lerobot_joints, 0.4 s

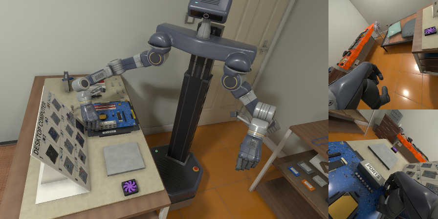R joints 82 61 -84 79 94 -74 -69, 444 -368 36, 0 0 -100, 50 87 0, 9, tips 18 30 106, 18 65 108, 7 44 75, -10 41 66, -22 40 59. L joints 82 55 -62 116 55 -91 13, 432 350 182, 0 0 -100, -100 1 0, 10, tips 18 -29 107, 17 -64 108, 6 -44 74, -10 -40 66, -22 -39 59. Torso joints 543. Base. Camera 1072 225 797, -77 -27 -58, -42 90 14
{"right_j1.pos": 81.6, "right_j2.pos": 60.7, "right_j3.pos": -84.1, "right_j4.pos": 79.2, "right_j5.pos": 94.2, "right_j6.pos": -74.4, "right_j7.pos": -68.9, "right_grip.pos": 9, "right_thumb_x.pos": 18.3, "right_thumb_y.pos": 30.0, "right_thumb_z.pos": 106.0, "right_index_x.pos": 17.7, "right_index_y.pos": 64.7, "right_index_z.pos": 107.7, "right_middle_x.pos": 6.6, "right_middle_y.pos": 43.6, "right_middle_z.pos": 74.6, "right_ring_x.pos": -10.0, "right_ring_y.pos": 40.5, "right_ring_z.pos": 65.7, "right_little_x.pos": -21.6, "right_little_y.pos": 39.6, "right_little_z.pos": 59.0, "left_j1.pos": 81.8, "left_j2.pos": 54.8, "left_j3.pos": -62.0, "left_j4.pos": 116.2, "left_j5.pos": 54.5, "left_j6.pos": -90.7, "left_j7.pos": 12.9, "left_grip.pos": 10, "left_thumb_x.pos": 17.8, "left_thumb_y.pos": -29.4, "left_thumb_z.pos": 106.6, "left_index_x.pos": 17.5, "left_index_y.pos": -64.4, "left_index_z.pos": 108.2, "left_middle_x.pos": 6.5, "left_middle_y.pos": -43.8, "left_middle_z.pos": 74.2, "left_ring_x.pos": -9.9, "left_ring_y.pos": -39.9, "left_ring_z.pos": 65.9, "left_little_x.pos": -21.6, "left_little_y.pos": -38.8, "left_little_z.pos": 59.3, "t1.pos": 542.9, "forward.pos": 0.0, "left.pos": 0.0, "turn_left.pos": 0.0}

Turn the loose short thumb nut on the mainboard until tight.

{"right_j1.pos": 77.3, "right_j2.pos": 62.7, "right_j3.pos": -82.6, "right_j4.pos": 72.4, "right_j5.pos": 96.6, "right_j6.pos": -74.6, "right_j7.pos": -71.8, "right_grip.pos": 9, "right_thumb_x.pos": 17.3, "right_thumb_y.pos": 29.9, "right_thumb_z.pos": 106.0, "right_index_x.pos": 17.7, "right_index_y.pos": 63.6, "right_index_z.pos": 107.6, "right_middle_x.pos": 6.6, "right_middle_y.pos": 43.6, "right_middle_z.pos": 74.7, "right_ring_x.pos": -10.1, "right_ring_y.pos": 40.5, "right_ring_z.pos": 65.8, "right_little_x.pos": -21.4, "right_little_y.pos": 39.5, "right_little_z.pos": 58.7, "left_j1.pos": 81.7, "left_j2.pos": 54.9, "left_j3.pos": -61.9, "left_j4.pos": 116.2, "left_j5.pos": 54.5, "left_j6.pos": -90.7, "left_j7.pos": 13.0, "left_grip.pos": 10, "left_thumb_x.pos": 17.7, "left_thumb_y.pos": -29.4, "left_thumb_z.pos": 106.6, "left_index_x.pos": 17.3, "left_index_y.pos": -64.1, "left_index_z.pos": 108.1, "left_middle_x.pos": 6.5, "left_middle_y.pos": -43.9, "left_middle_z.pos": 74.5, "left_ring_x.pos": -10.0, "left_ring_y.pos": -39.8, "left_ring_z.pos": 65.6, "left_little_x.pos": -21.4, "left_little_y.pos": -38.8, "left_little_z.pos": 59.3, "t1.pos": 542.7, "forward.pos": 0.0, "left.pos": 0.0, "turn_left.pos": 0.0}
